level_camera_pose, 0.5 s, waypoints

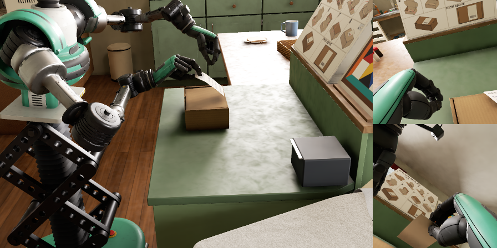R 13 409 1274, 93 38 2, 38 -93 2, 0, tips 14 41 123, 22 52 125, 5 51 125, -10 43 56, -22 42 51. L 64 415 1428, 11 93 -36, -96 1 -27, 0, tips 15 -43 124, 24 -52 125, 7 -52 125, -10 -41 60, -21 -40 54. Base. Camera 567, -2 42 91, 100 5 0
R503602568593538502538407502000t500500500i500500500m500500500r500500500l500500500 L516604607511593464404501473000t500500500i500500500m500500500r500500500l500500500 B500500500

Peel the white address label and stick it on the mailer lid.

R503603568592539502539408502000t500514495i498491496m501493496l501500500 L516604607510593463403500474001t500496499i499502499m499502499
